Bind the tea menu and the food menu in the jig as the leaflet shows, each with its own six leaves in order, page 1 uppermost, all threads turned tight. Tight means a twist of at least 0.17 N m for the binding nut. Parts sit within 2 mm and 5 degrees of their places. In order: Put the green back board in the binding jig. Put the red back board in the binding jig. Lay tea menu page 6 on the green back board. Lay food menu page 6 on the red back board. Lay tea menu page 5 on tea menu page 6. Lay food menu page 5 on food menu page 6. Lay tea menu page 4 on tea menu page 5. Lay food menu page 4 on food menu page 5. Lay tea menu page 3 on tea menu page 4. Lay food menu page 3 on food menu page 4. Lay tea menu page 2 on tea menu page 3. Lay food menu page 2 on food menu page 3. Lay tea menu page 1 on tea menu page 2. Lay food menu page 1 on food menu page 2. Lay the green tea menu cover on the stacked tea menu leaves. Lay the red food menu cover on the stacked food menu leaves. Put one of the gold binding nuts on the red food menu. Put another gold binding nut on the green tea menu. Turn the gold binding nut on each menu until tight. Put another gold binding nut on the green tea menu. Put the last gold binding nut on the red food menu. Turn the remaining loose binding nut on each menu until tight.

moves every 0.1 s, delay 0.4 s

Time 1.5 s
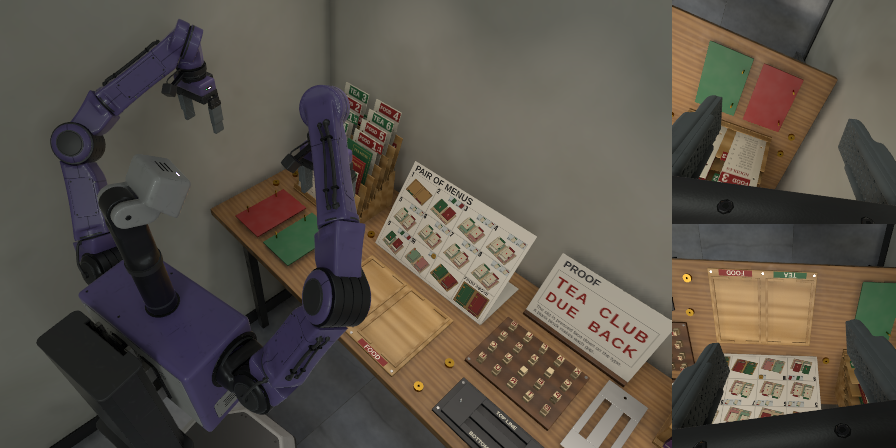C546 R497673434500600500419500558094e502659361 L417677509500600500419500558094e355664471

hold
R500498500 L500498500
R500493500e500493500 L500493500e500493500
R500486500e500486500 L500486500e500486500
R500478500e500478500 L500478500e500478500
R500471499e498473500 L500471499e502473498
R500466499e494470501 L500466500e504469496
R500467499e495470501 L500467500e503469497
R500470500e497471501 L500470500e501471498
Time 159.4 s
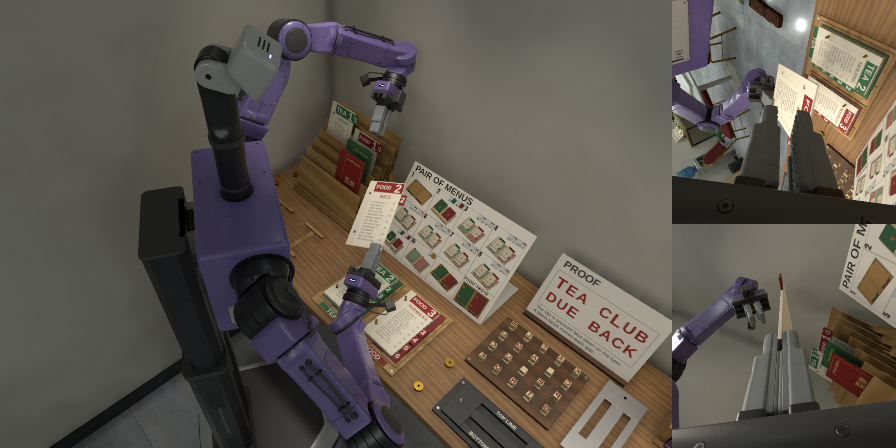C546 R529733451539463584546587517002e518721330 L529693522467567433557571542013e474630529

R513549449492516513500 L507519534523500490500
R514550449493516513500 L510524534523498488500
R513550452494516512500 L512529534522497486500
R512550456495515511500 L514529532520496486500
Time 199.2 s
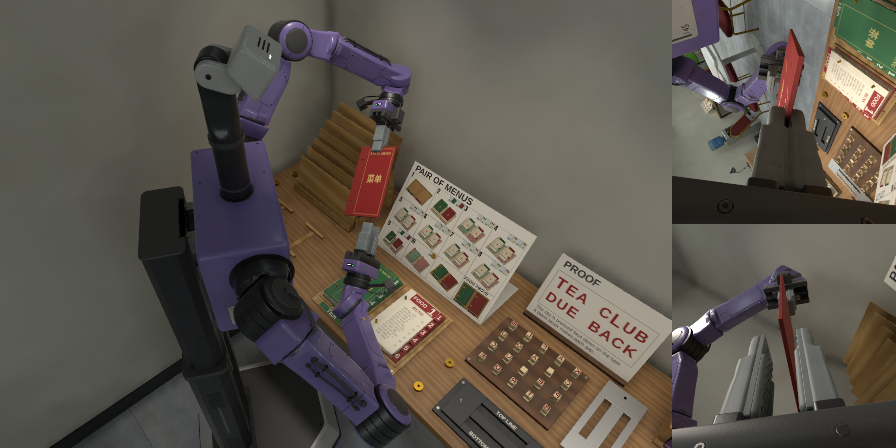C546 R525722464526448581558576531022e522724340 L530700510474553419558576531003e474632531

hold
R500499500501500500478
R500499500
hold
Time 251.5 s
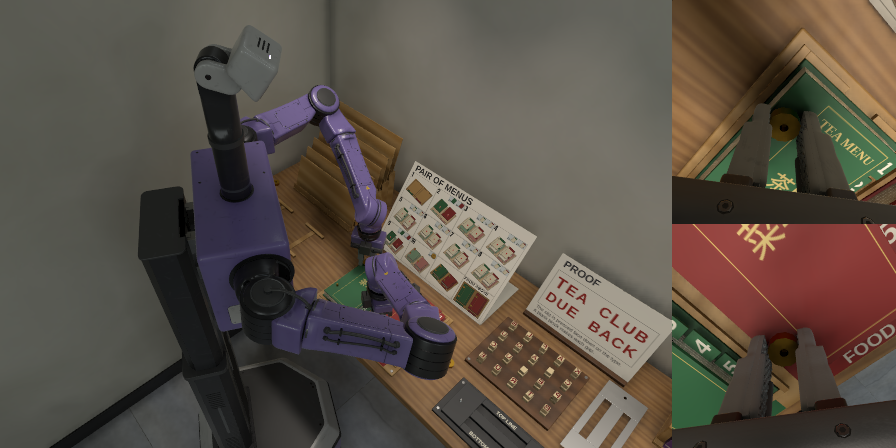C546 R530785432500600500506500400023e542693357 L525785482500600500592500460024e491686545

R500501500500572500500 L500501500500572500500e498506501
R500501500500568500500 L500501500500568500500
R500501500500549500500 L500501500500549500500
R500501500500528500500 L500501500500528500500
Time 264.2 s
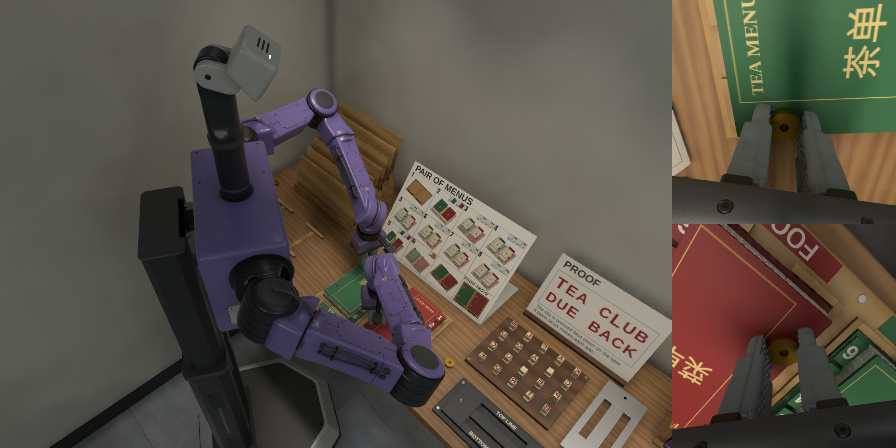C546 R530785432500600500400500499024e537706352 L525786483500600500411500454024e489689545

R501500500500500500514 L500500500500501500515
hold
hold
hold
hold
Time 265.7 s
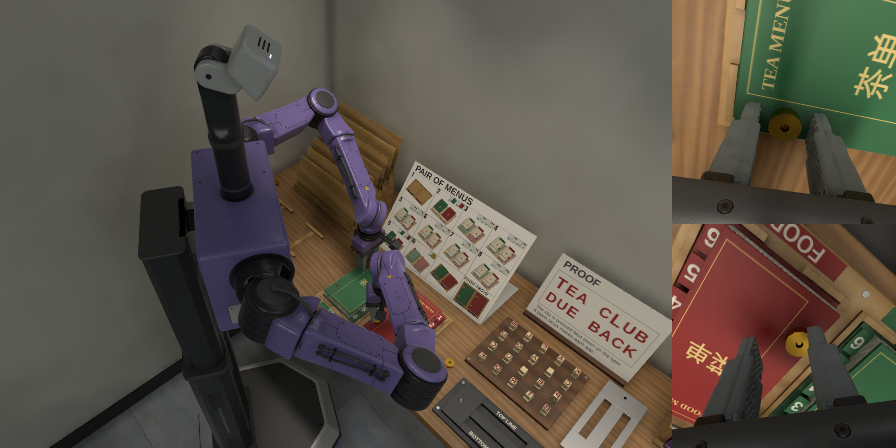C546 R534779429500600500400500503038e537702348 L525786483500600500434500425038e489688545

R562515468500511499500 L501481508501448497500
R558521467501511499500 L503463517503470494500
R548528471501509498500 L507456534506487489500e471473522
R535531476501507498500 L510462551510494484500e460481527
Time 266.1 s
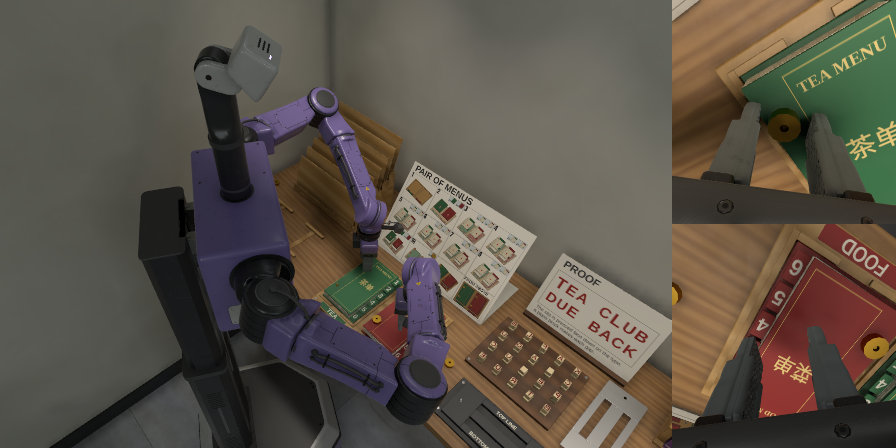C546 R553775418498600498401499516038e535698340 L525786482500600500511500401038e490688545

R520524485501504498500 L511474563513495481500e454491528
R509514493 L511485567514495480500
L508496563515495480500
R501501500 L506506557516495480500
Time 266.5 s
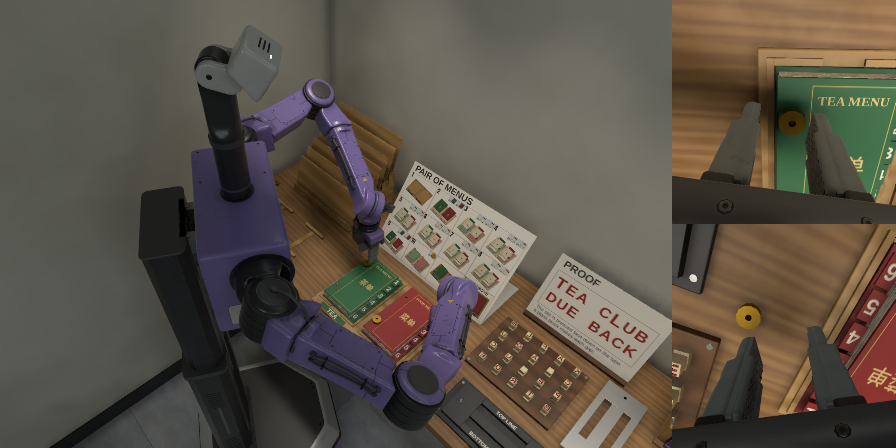C546 R572781408498600499404499528038e534699338 L527777487506600503554499416038e486681548

L501519546517494480500
Re499500500 L497530536517493481500e498524501
L494539523515494483500e510529496
L493542513512495486500
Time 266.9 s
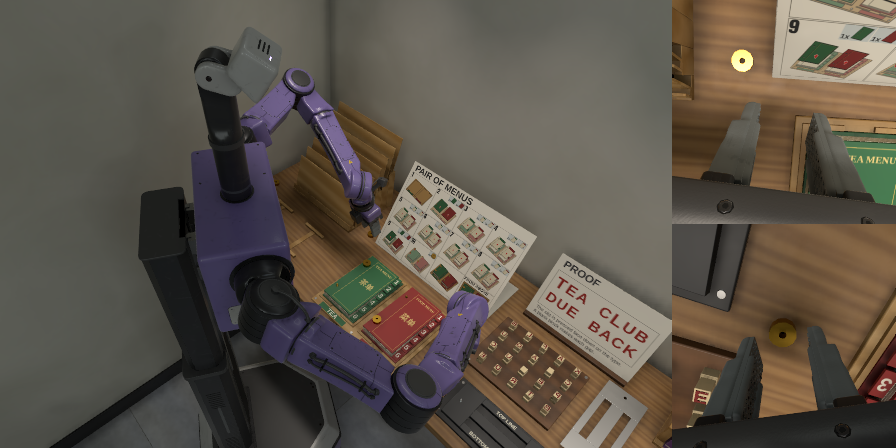C546 R577787404500600500405500531038e533702338 L530771507526595517559499419038e471679557

L494532505508498491500
L496519502
hold
hold
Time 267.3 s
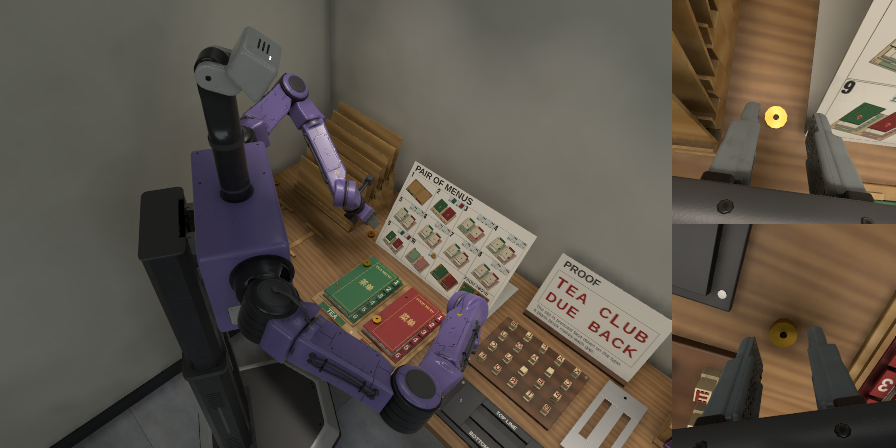C546 R577787404500600500405500531038e533702338 L530778520543583536565500424038e469685558

hold
hold
R500508500 L505507501
R500515500 L511514503
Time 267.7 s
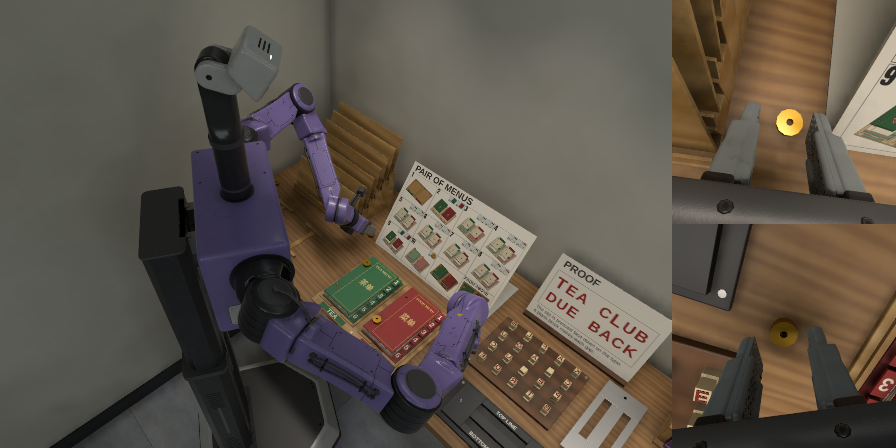C546 R577787404500600500405500531038e533702339 L529786522548577542566500425038e472691556

R500521500 L513518503
R500521500 L512516503
R500515500 L507510501
R500508500 L503505501
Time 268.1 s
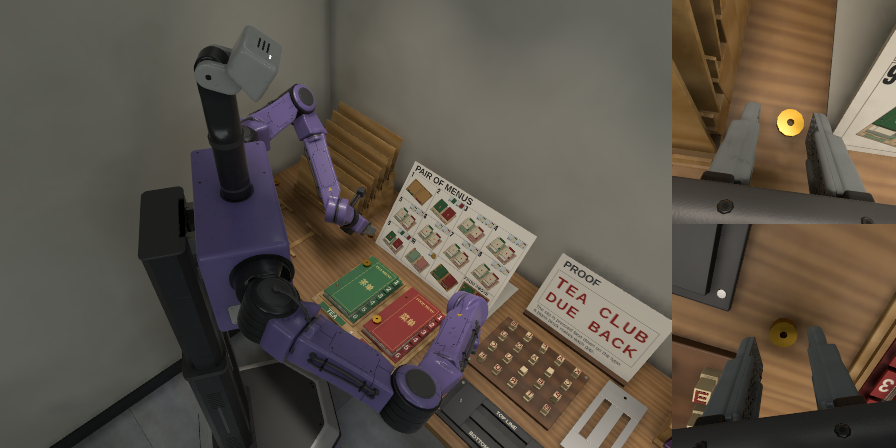C546 R577788404500600500405500531038e533703339 L529787522548577542566500425038e473691556

hold
R500500500500500500478 L500500500500499500478
L500500500
hold
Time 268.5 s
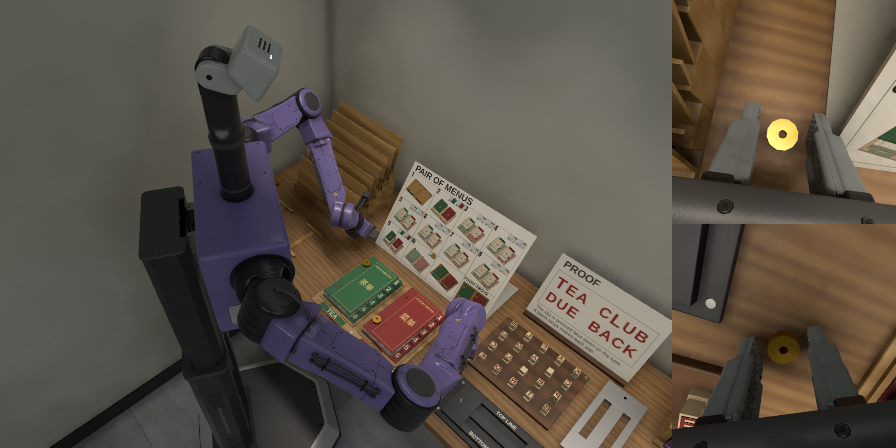C546 R577794404500600500405500531038e533705340 L533792523548577542566500425038e477693554

R500500500
L500500500500500500493
hold
R499497501 L499499500
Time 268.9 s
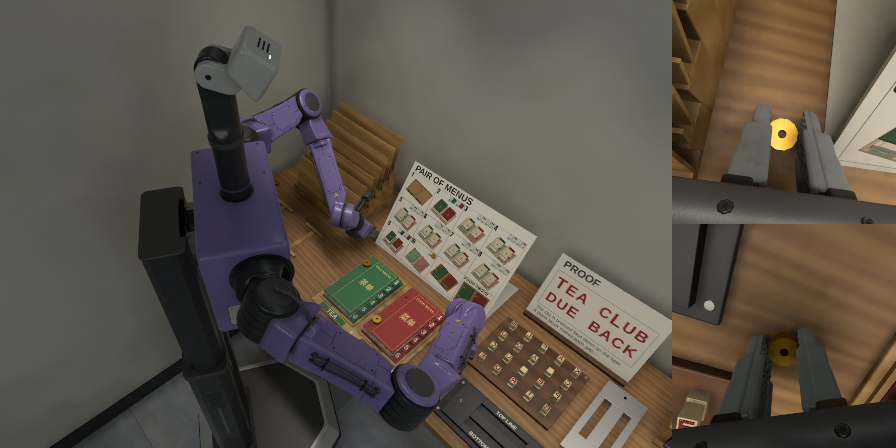C546 R577794404500600500405500531024e533706341 L533792523548577542566500425023e477693554

R498482505500497500500 L498495500
R496467510500494500500 L495490499
R491461522500487500500 L490482498
R486464533501482500500 L485475496e482492510
R480471543501477500500 L483466491500497499500
R477475548500476500500 L482461484500494497500
R474478551500475500500 L476468469499487495500
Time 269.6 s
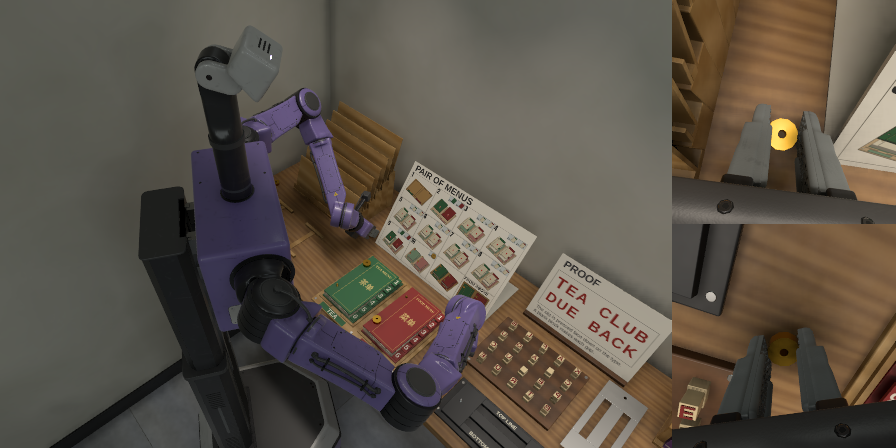C546 R577790405500600500404500529024e533704340 L532791523548577542567500425023e477693554

R473479552500475500500 L468481455498481494500
R471482553500475501500 L463492442498477494500e545533469
R470486553500475501500 L463498436498475495500e553541456
R469490552500475500500 L465499432498474497500
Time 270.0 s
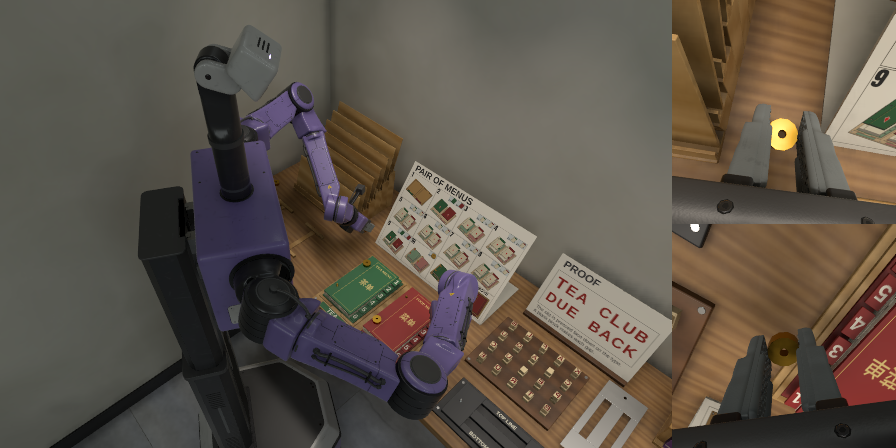C546 R571780417500600501400500507024e537699344 L527782520548576543568499427023e471690557

R469494550500476500500 L469499429498474499500e566521430
R473502543500479499500 L473497428498474502500e568501418
R478509533500484500500 L477494427499474503500e562488412
R486510520501490500500 L481489427499474505500e549482412
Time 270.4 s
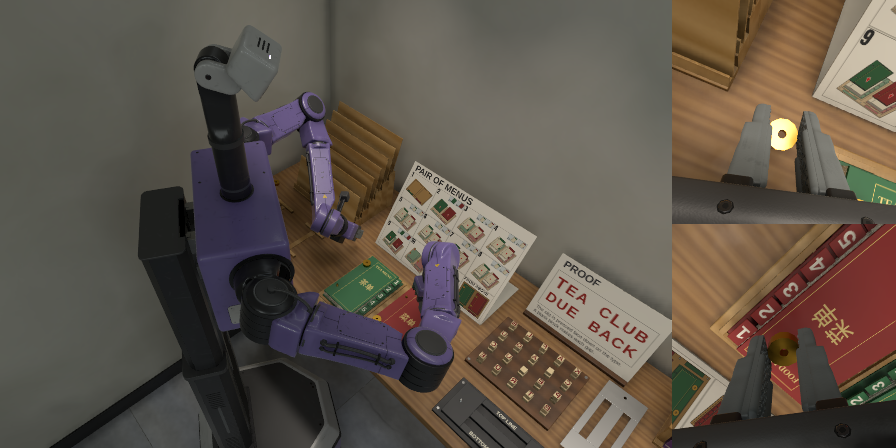C546 R563774434500600500402500479024e541697356 L517777505542575552583492444023e482697550

R493506509501495500500 L484486428500474506500e535483419
L487490436500477507500e522490432
R499500501 L491496447500481506500e512498447
L494500466500488504500
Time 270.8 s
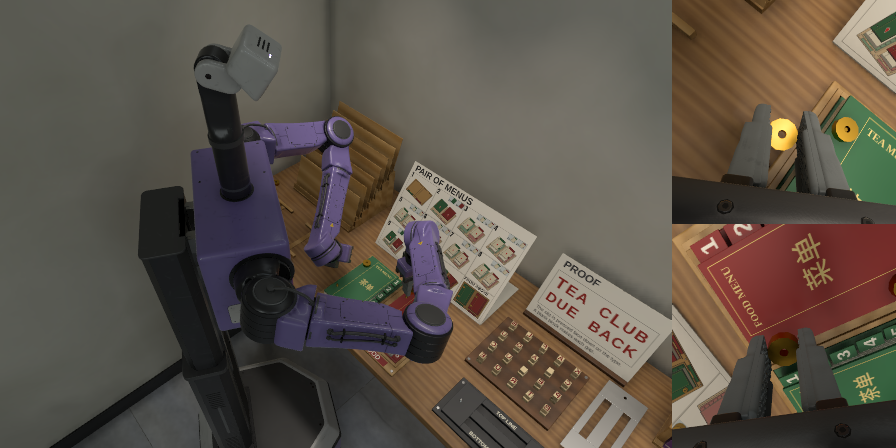C546 R554773449500600500410500456024e542697369 L507776483526576560595492470023e503700526

R500500501 L497501482
hold
hold
hold
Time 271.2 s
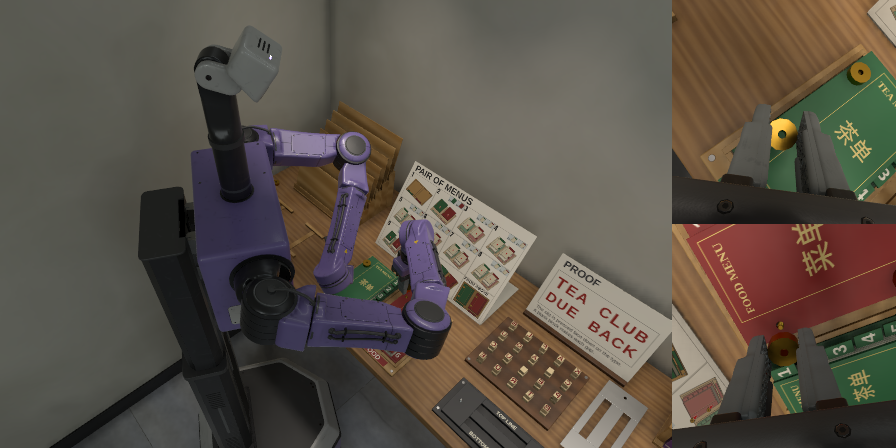C546 R552775451500600501412500452024e542698371 L503773462504576564600498495023e512696502

hold
hold
L501499499
L501498498499500500500
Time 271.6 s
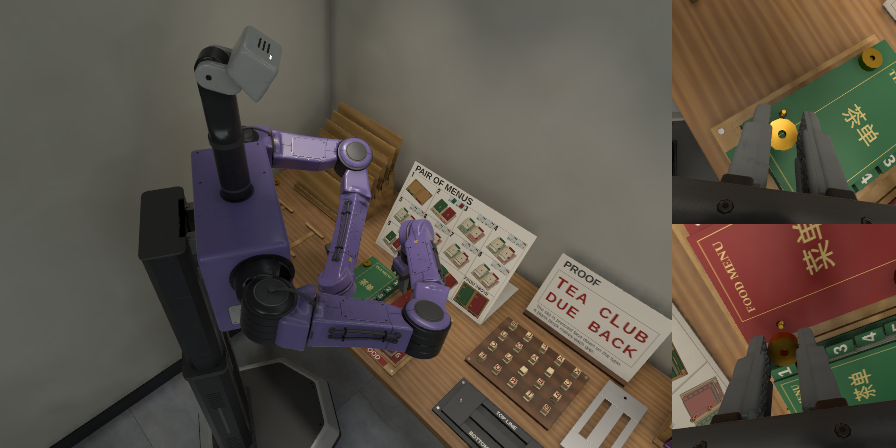C546 R552775452500600500412500452024e542698371 L502773458500576564600500501023e512697498

hold
hold
L500499499
hold
hold
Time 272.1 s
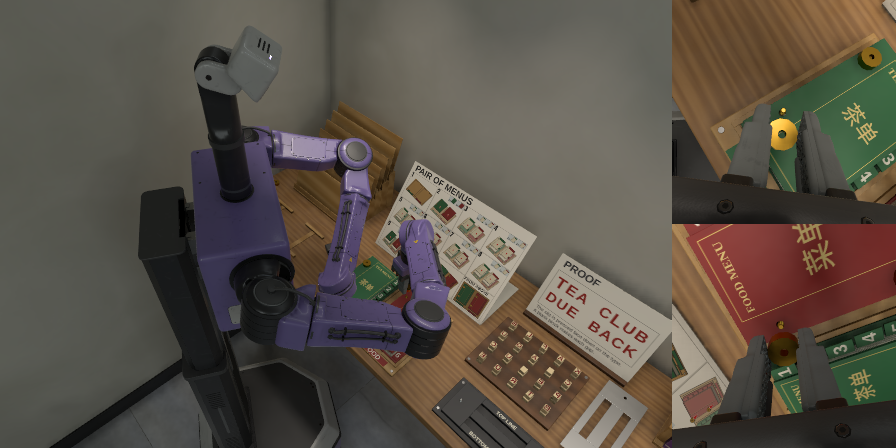C546 R552775452500600500412500452024e542698371 L502773457500577564600500500023e513697498

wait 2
R501510500 L500505508
R502519501 L500511516
R502523501 L500515523
R502520501 L501516523e493514523
R501514500 L501516517
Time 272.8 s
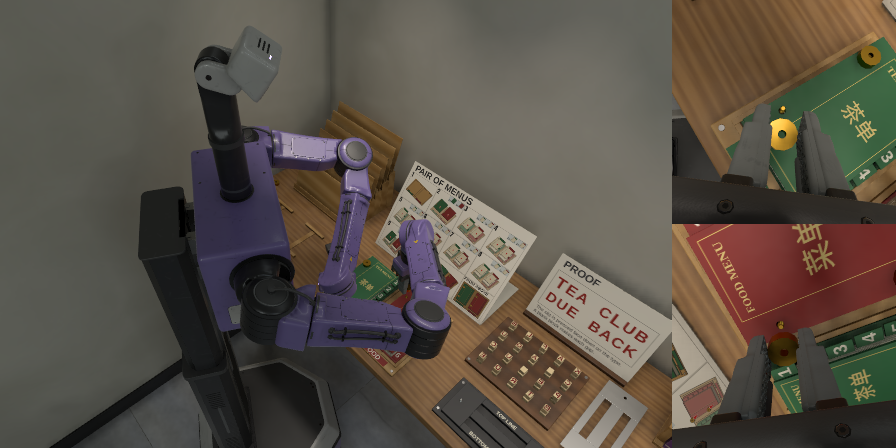C546 R552775451500600500412500452024e542698371 L503773457500577564600500500023e513696498

R500511500 L500515509
R500508500 L500513503
R500507500 L500510500
R500505500 L500509500
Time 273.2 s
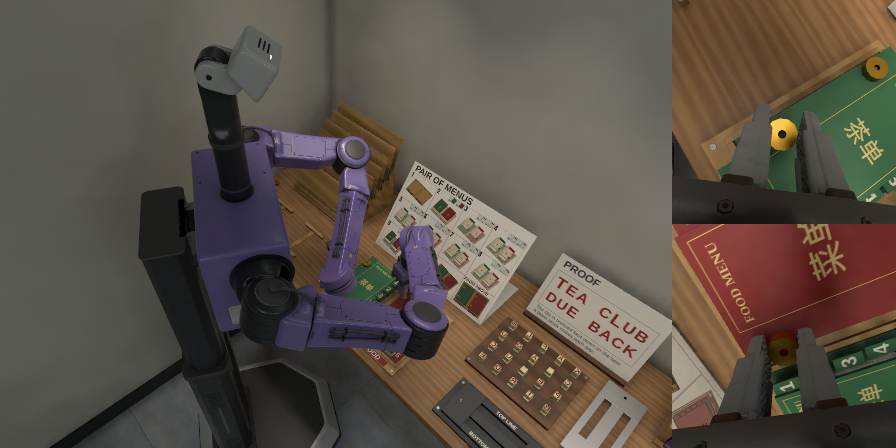C546 R553782452500600500412500452024e542701372 L503777463500577564600500501023e511699503

L500507500
R500502500 L500505500
hold
hold
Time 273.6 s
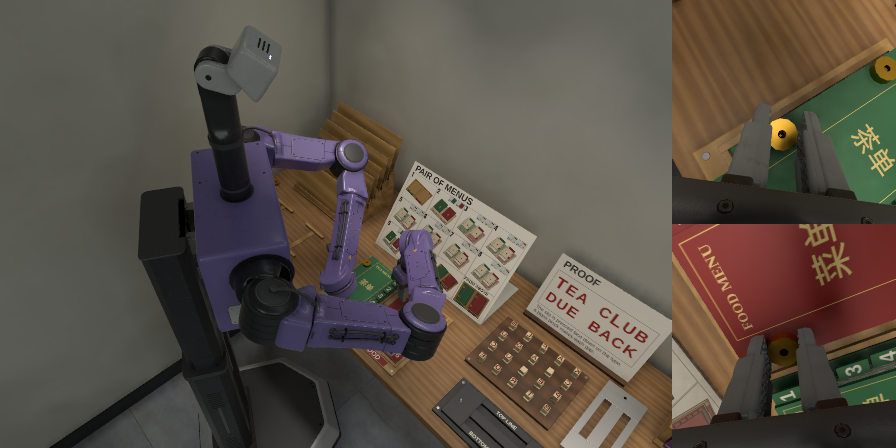C546 R553785452500600501412500452024e541703373 L503781465500577564600500501023e510703505

hold
L500502501500500500515
hold
hold
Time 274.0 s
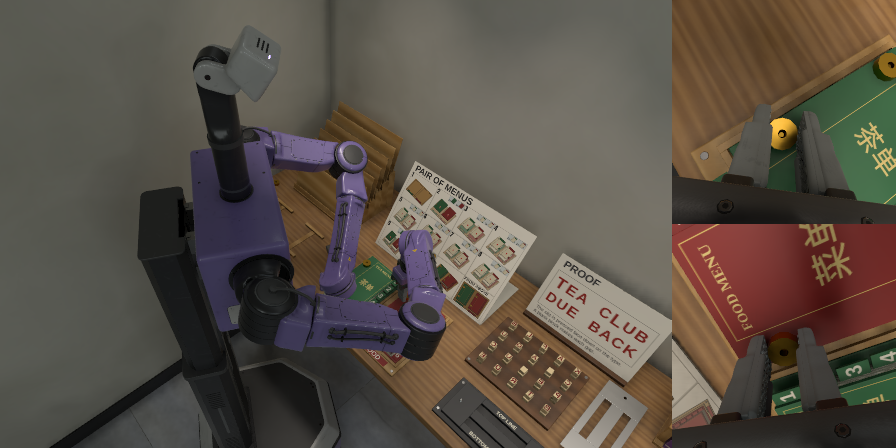C546 R553785452500600501412500452024e541703373 L503783465500577564600500500023e510704505

hold
hold
hold
L500494502498499500500
L498483505495498498500e498490519
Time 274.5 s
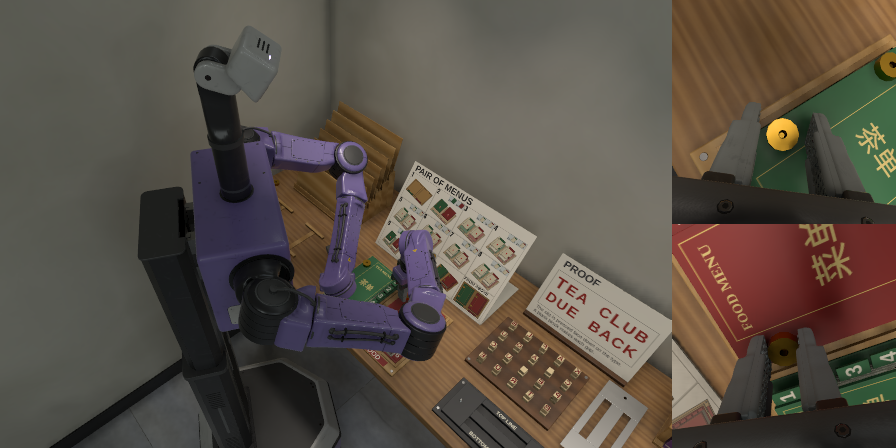C546 R553785452500600501412500452024e541703373 L503783465500577564600500500038e510704505

L496480509489496497500
L494488513484494495500
L493498513479492494500
L494504510477491494500e463519560
L496503504476492495500e459519556
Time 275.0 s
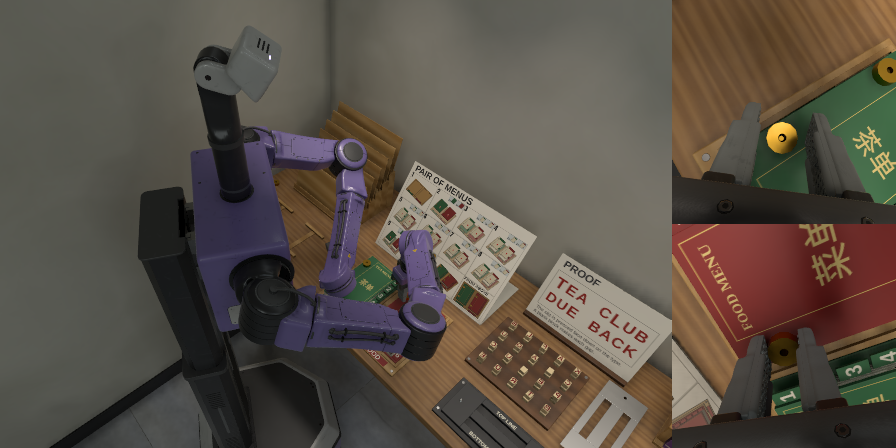C546 R553785452500600501412500452024e541703373 L502780466500579562600499502038e509703507

L498501499476492496500e457518549
L501496493475493497500
L504490486475493498500
L507489482476494499500
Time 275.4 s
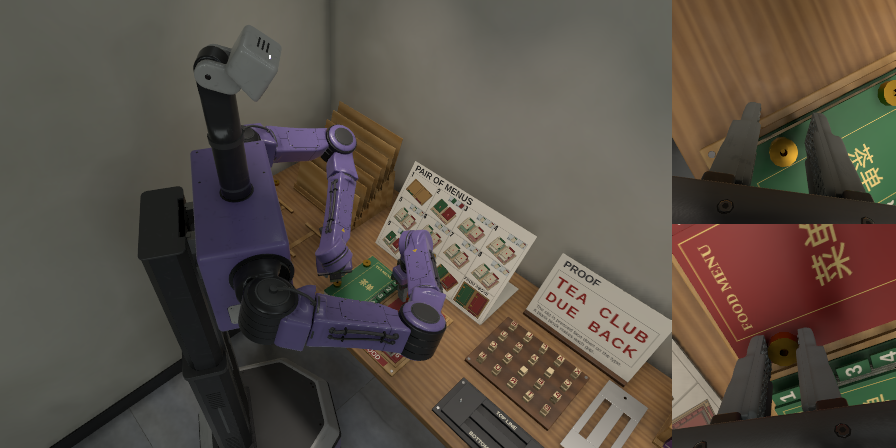C546 R553785452500600500412500452024e541703373 L500779469501591542599494511038e502705524

L508494482480496500500
L506500486486497500500
L504502492e490508505
L502502496496499500500e494506502
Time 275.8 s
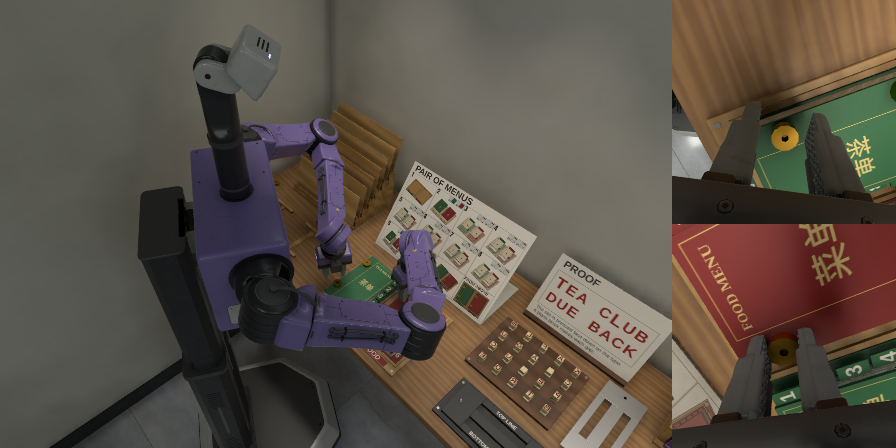C546 R553785452500600500412500452024e541703373 L501777467501599516598496520038e490709539

hold
hold
hold
L501508501
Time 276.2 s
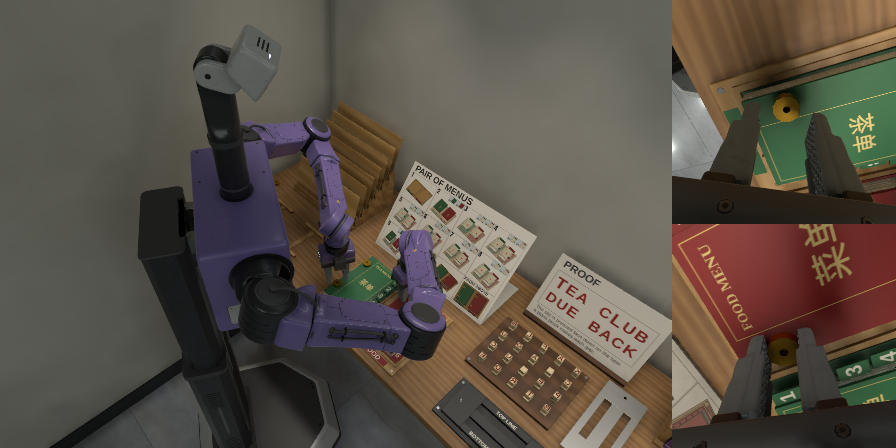C546 R553785452500600501412500452024e541703373 L502777462500600501597499524038e484711543

L501516502
L501522502
L501522501
L501515500
hold
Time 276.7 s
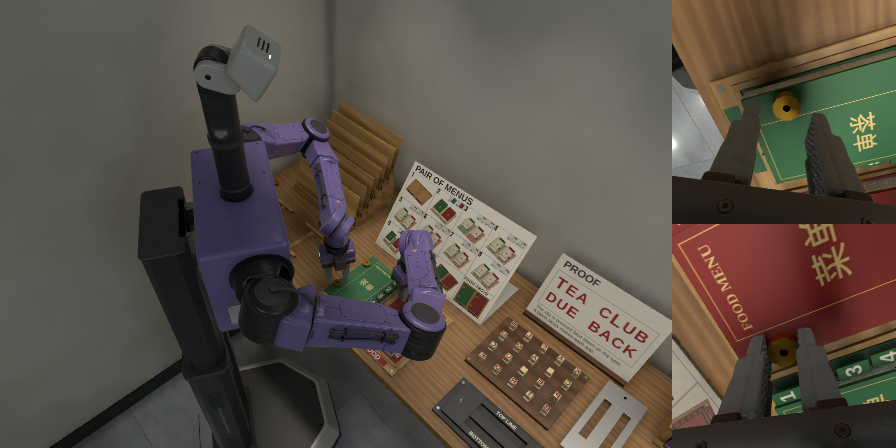C546 R553785452500600501412500452024e541703373 L503777462500600500597500524038e483712543

hold
hold
L500500501500500500479
hold
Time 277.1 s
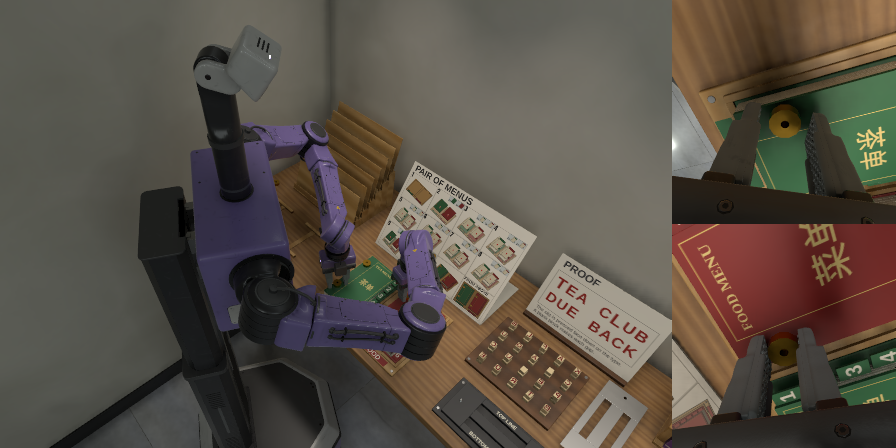C546 R553785452500600500412500452024e541703373 L503784462500600500597500524038e482714543

hold
hold
L500500500500500500492
hold
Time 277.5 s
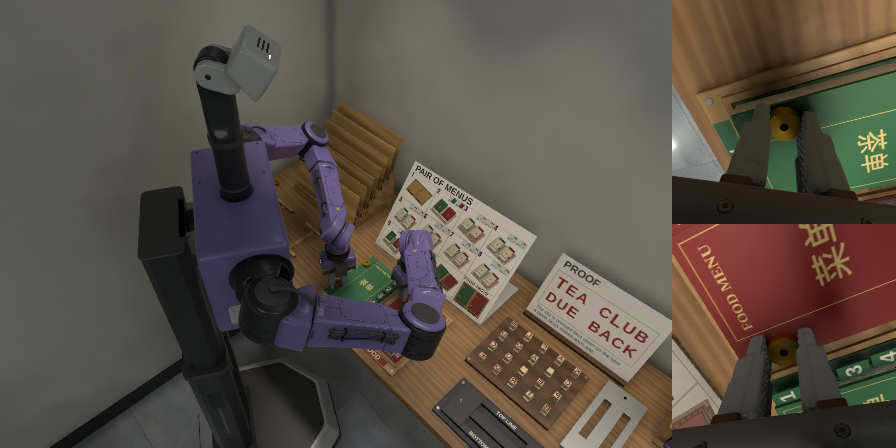C546 R553785452500600501412500452024e541703373 L503785462500600500597500524024e482714543

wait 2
R500502500500477500510
R500502500500453500500
R500502500500434500500
R500499500500427500500
R500499500501426500500
R500499500501425500500
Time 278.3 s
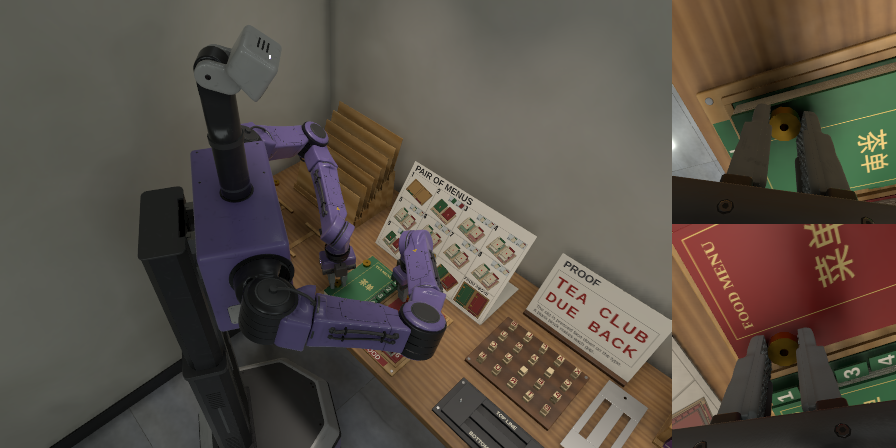C546 R553785452500600500418500443034e541703373 L503785462500600500597500524024e482714543

R500500500501425500500
R500499500500425499500
R499499500500425499500
R499499500500425499500 L500500500500496500510e498503500
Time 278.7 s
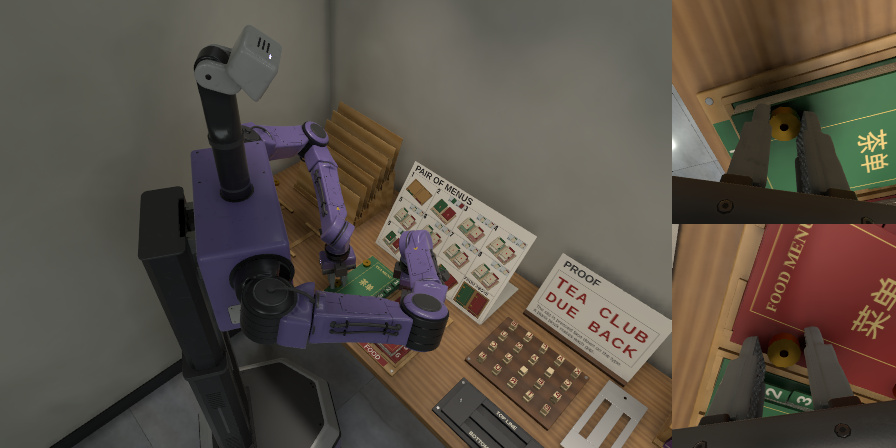C546 R553785452499600500483500401034e542698375 L503785462500600500597500524024e482714543

R500499500500425500500 L500500500500477500500e497504499
R500500500500425500500 L500500500500454500500
R501500500500425500500 L500500500500436500500e497504499
R500500500501425500500 L500500500500428500500e497505499
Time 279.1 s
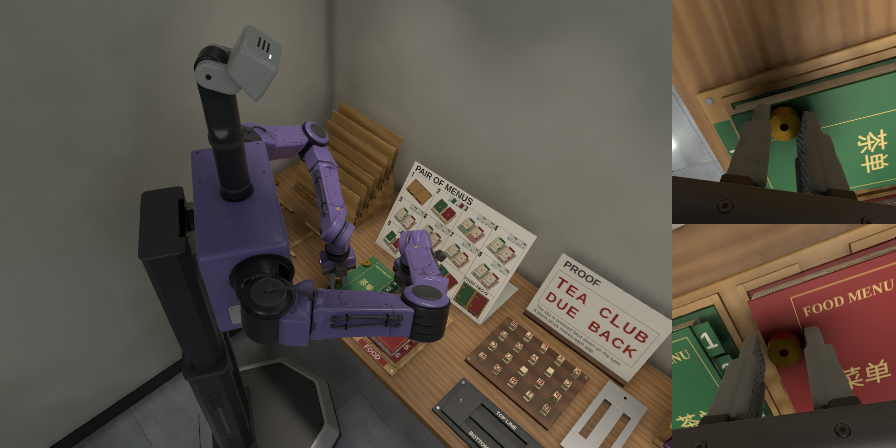C546 R552785452500600500562500422034e543694376 L503785462500600500597500524024e482714543

R500499500501426500500 L500500500500426500500
R500499500500426500500 L500500500500425500500e497505500
R500499500500425500500 L500500500500425500500
R500499500500425500500 L500500500500425500500e496506500
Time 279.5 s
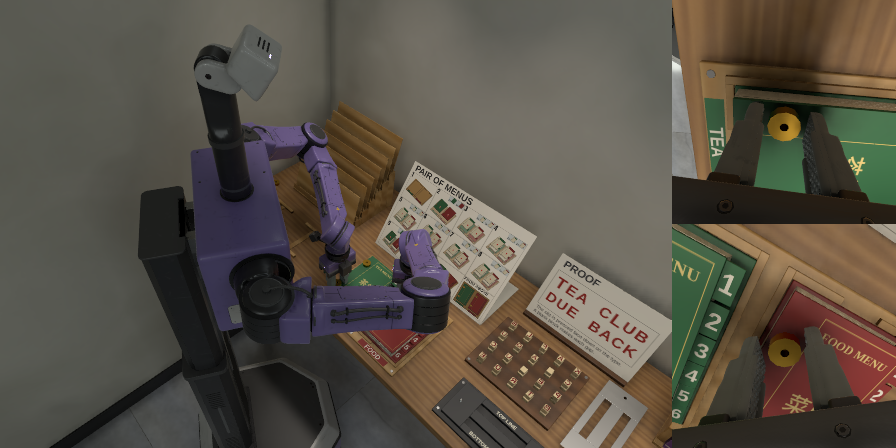C546 R552785452500600500600500494034e543690378 L503785462500600500574500567034e482715542

R499500500500425500500 L500500500500425500500
R500500500500433500482 L500500500500433500482e495505500
R500500499500471500500 L500500500500471500500
R500500500500515500500 L500500500499515500500e498500501
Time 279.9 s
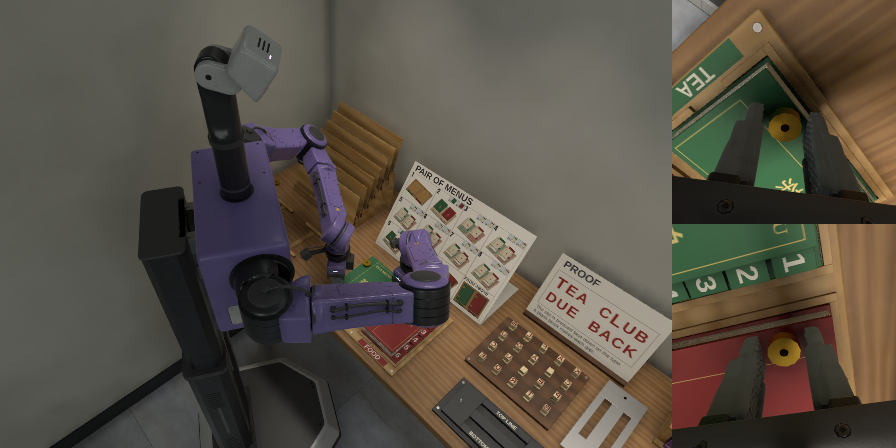C546 R553785452500600500572500570034e543687380 L503785462500600500500500600034e481717542

R500500500500550500500 L500500500500550500500e501498501
R500500500500565500500 L500500500500566500500
R500500500500570500500 L500500500500571500500e503497500
R500500500500571500500 L499500500500571500500
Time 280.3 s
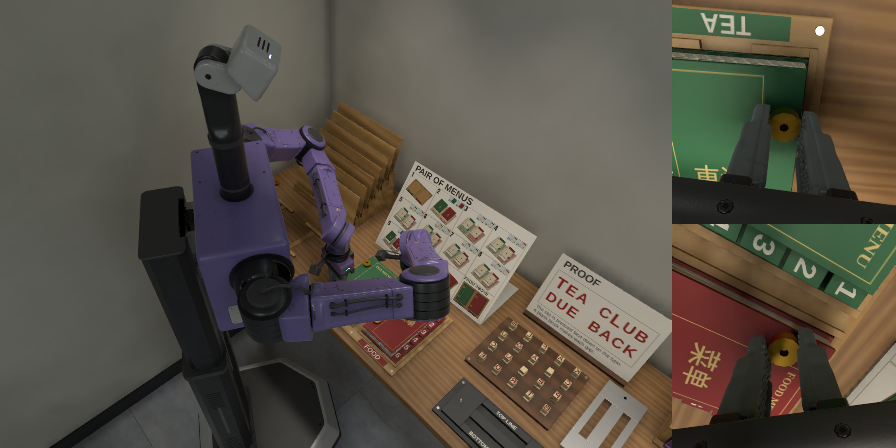C546 R552785452500600500519500598024e543685381 L503785463500600500444500583024e480718542

R500500500500572500500 L499500500500572500500e502498500
R500500500500572500500 L500500500500572500500
R499500500500572501500 L500500500500572500500e502497500
R499500500500572501500 L500500500500572500500e502497500
